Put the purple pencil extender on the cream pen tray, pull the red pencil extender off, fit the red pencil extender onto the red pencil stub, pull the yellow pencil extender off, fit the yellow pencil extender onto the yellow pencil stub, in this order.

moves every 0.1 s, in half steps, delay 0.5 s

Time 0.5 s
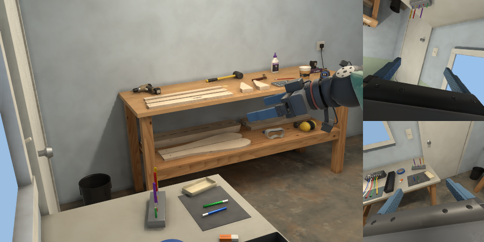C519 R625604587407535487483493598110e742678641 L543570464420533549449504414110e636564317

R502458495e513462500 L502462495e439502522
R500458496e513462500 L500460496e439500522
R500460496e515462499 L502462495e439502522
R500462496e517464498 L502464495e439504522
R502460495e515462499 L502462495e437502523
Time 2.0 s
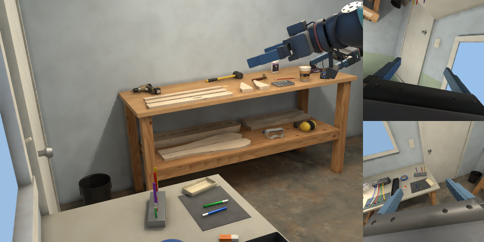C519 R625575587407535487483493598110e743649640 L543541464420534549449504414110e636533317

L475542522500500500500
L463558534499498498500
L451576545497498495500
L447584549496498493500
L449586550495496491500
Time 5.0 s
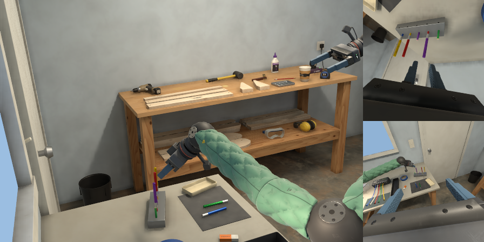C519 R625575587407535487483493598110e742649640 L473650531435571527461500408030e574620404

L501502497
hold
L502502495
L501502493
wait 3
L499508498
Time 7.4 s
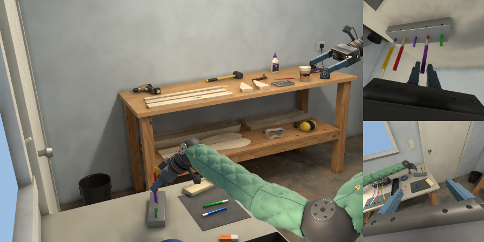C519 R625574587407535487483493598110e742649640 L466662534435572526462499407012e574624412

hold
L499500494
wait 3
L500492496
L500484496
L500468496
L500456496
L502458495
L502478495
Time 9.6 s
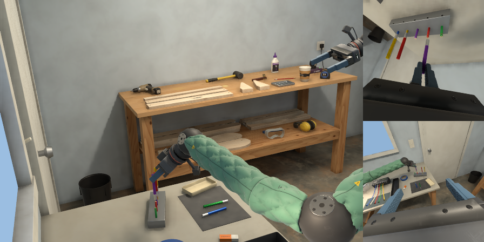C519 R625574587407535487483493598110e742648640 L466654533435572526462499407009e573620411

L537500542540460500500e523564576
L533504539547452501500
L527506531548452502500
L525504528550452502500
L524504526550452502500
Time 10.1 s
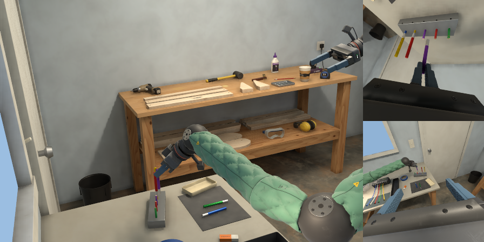C519 R625574587407535487483493598110e742649640 L472651542432568527472510404009e574625414

L523506524549450500500
L524508526549450500500
L524508526548450502500
L526510525548450502500
L525512523550450502500
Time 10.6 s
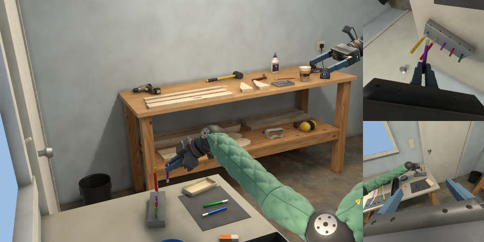C519 R625574587407535487483493598110e742648640 L479651550422558524510549413009e585643427

L525510523550452502500
L527512522549452500500
L528512524549450500500
L526514525547450501500
L529516526550450502500
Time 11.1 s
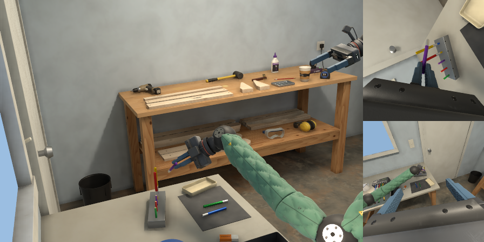C519 R625574587407535487483493598110e741648640 L486654559413549509542582462009e599659446

L528518524550450502500
L530518523549450500500
L529518521549452500500
L530520523552452501500
L529522521550450502500
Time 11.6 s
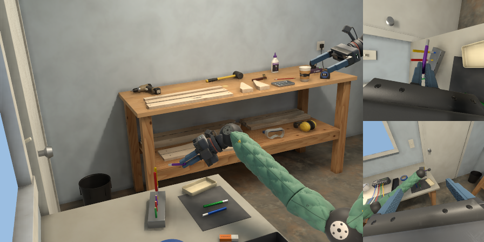C519 R625574587407535487483493598110e741648640 L492656565413548493547587516009e613666469

L527522522547452501500
L528526524549452500500
L527526522549452500500
L528528524551450499500
L526532525549452500500
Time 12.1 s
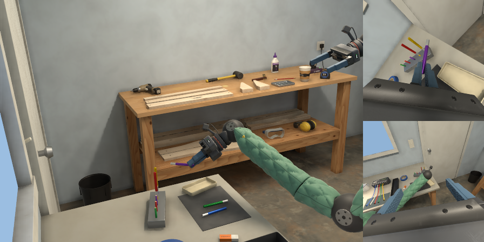C519 R625575588407535487484493598110e741648640 L499662572419555479527566570009e625667490

L531544529547454501500e498462555
L531554529543460501500e489468535
L524562521531472500500e488472529
L517560516515486499500
L512548510506494499500
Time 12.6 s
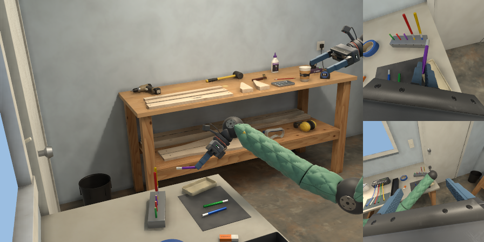C519 R625575588407535487484493598110e740648640 L507670579432568472483522596009e635663507

L506530504
L502514499
hold
hold
L499488498502502495500
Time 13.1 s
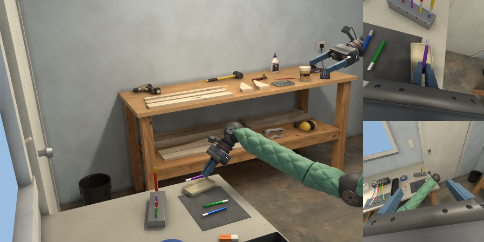C519 R625575588407536487484493598110e740648640 L513684586438574474461500592009e638662509

L499480498505502488500
L500494500506500486500
L500516500506500486500
L501518497
hold
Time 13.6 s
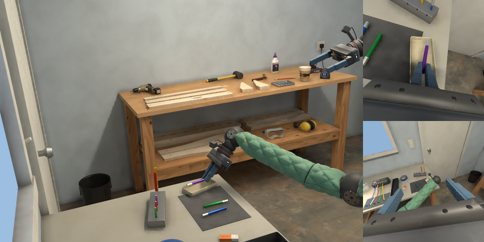C519 R625575588407535487484493598110e740648640 L513685586439575475462500592009e638662509

L501500497
hold
hold
L501506497
L501510497
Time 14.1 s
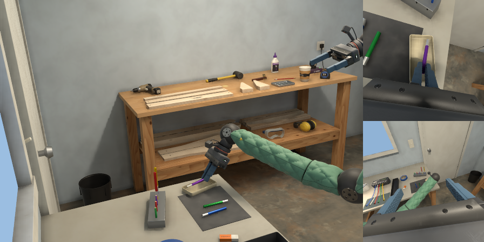C519 R625575588407535487484493598110e740648640 L513686586446581478462500593009e638661511

L500512496
L498512496
L499512498
L501512497
R503500496500500500500 L503498496
hold
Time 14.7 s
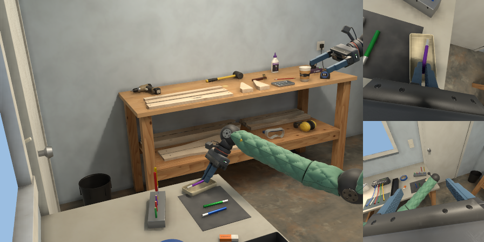C519 R625575588407535487484493598110e740648640 L513688586446581478462500593009e638661511

hold
hold
hold
hold
L500500500500500500510
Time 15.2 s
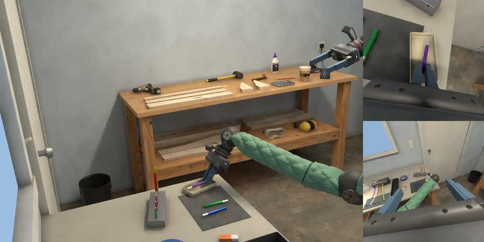C519 R625575588407535487484494599110e741648640 L513688585446581478462500593009e638661511

L500498500500500500509
hold
hold
hold
hold
hold
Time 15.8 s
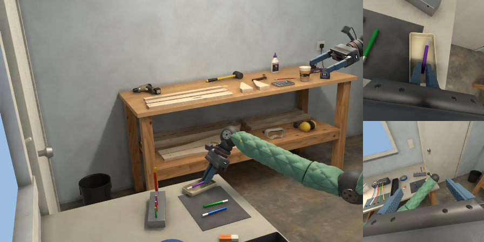C519 R625575588407535487484494599110e741648640 L513688586446581478462500593019e638661511

L501490497e468470516
L500474496e461470511
L495452489e453468504
R500498491 L489434483502504499500e454468506
L477424471501514502500
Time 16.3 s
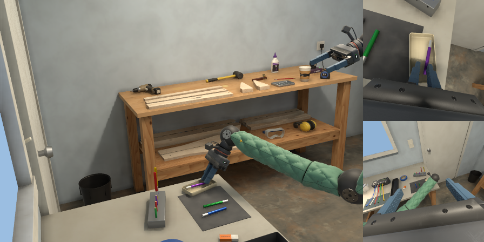C519 R625575588407535487484494599110e741648640 L513688586446581478462500593018e638661511

L466424463501524502500
L459434458500530504500
L455444455500534504504
L452454455500536504500
L452460457501536506507
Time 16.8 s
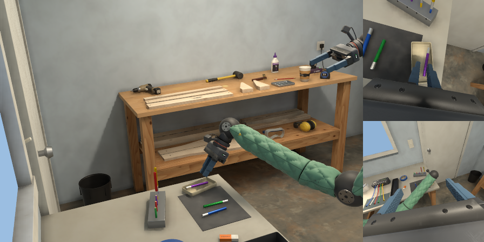C519 R625575588407535487484494599110e740648640 L509672582444581482469500595018e632661506

L451464455501536506500
L450468454500538504500
L447472453500536504500
L446476451502536504505
L440478447503536505500
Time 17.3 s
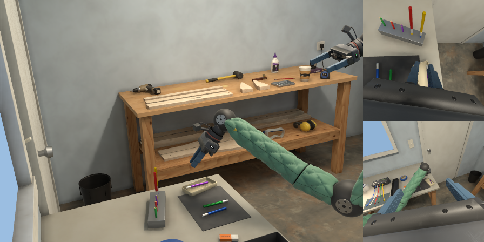C519 R625574588407535487484494598110e741648640 L497659571437578501500499600025e625664495

R498502496 L439486450502532504500
L436498454501524502500
L440506461501514502500
L454514476501506502500
L475516490
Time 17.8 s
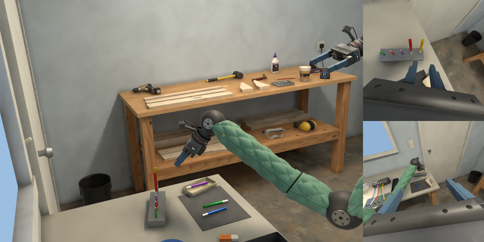C519 R625574588407535487484493598110e742648640 L482652558438575522533499594030e614663480

L490510498
hold
hold
hold
hold
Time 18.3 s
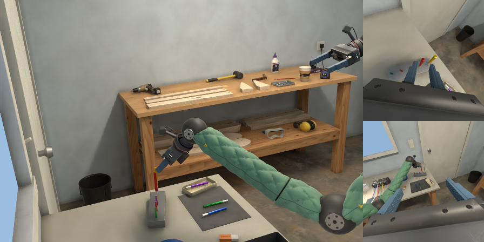C519 R625575588407535487484494598110e742649640 L470653552440575528542500591030e605659473

hold
hold
L502500499
hold
hold
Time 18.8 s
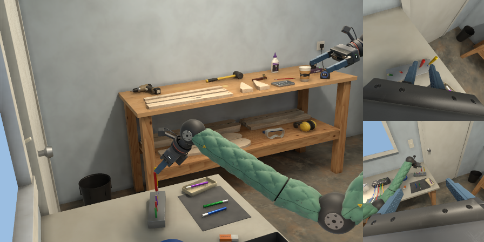C519 R625575588407535487484494598110e742648640 L470654552440575528542500591030e605659473

hold
L497508499
L496514500500500500489
L490524503
L483532506500500500488
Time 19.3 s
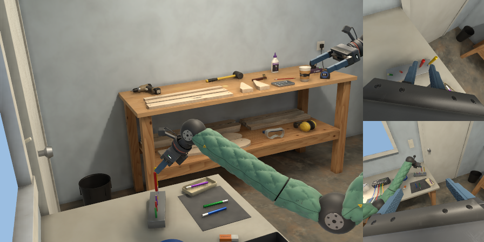C519 R625575588407535487484494598110e742648640 L470654552440575528542500591030e605659473

L479538508
L480534505
L486528503
L492516502
L497508499
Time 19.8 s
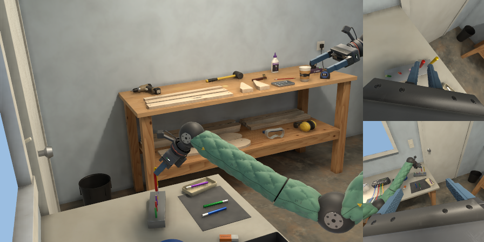C519 R625575588407535487484494598110e742648640 L468658553440575528542500591018e605658474

hold
L500502496501500502482
hold
hold
hold
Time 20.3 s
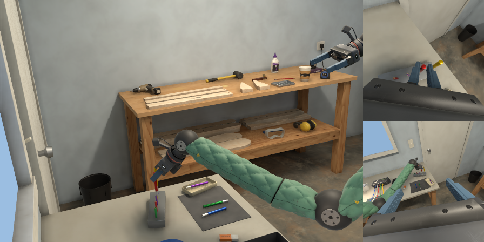C519 R625575588407535487484494598110e742648640 L464664555440575528542500591018e604657475

hold
hold
hold
hold
L502492499
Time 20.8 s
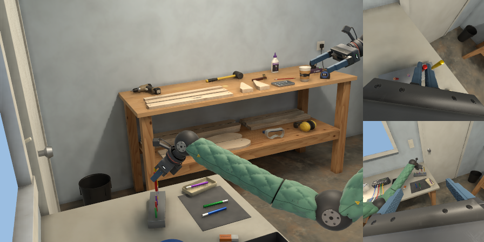C519 R625575588407535487484494598110e742648640 L464664555439574528542500591009e604657474

L502484499
L502468499
L502454499
L503454496
L503474496
hold
L498500496
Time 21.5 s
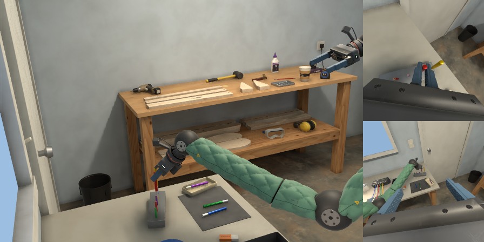C519 R625575588407535487484494598110e742648640 L464664555439575527542501591009e603657475

R497500495
hold
L501500497
L501500497
L501498493
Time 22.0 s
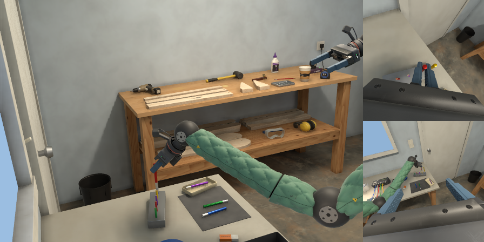C519 R625575588407535487484493598110e742648640 L464656555439574528542500591009e602655475

L501496488
L501494475
L501492462
L501492444
L501496430
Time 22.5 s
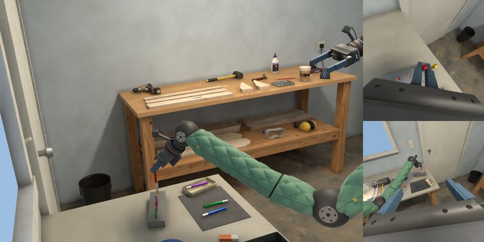C519 R625575588407535487484494598110e742648640 L464656555439574528542500591009e602655475

L501504432
L501508439
L502514459
L501520479
L499514494501498502500
